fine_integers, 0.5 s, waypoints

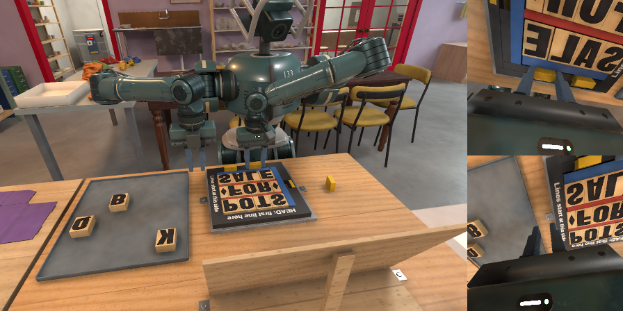R 377 -260 111, 0 0 -100, -2 100 0, 20. L 286 -81 45, 0 0 -100, 1 -100 0, 39. Base. Camera 978 -230 482, -86 10 -50, 13 99 -2
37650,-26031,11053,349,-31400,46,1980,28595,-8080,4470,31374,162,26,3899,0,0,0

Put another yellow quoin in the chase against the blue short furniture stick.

37719,-26064,11028,337,-31387,40,1980,28465,-8069,4470,31415,140,-49,5390,4,-5,-1
